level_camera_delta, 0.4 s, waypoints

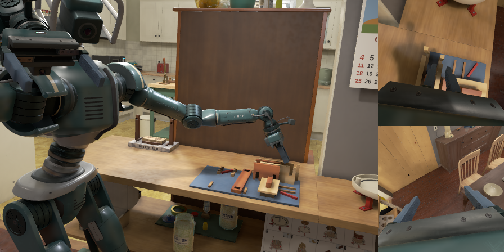R -197 53 520, 63 50 -59, -69 2 -72, 110. L 424 411 1278, 47 87 -17, -33 0 -94, 23. Base. Camera 1324, 1 22 98, 100 -5 0

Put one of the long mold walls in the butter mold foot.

R500500500 L499533501500498500500 B500500500
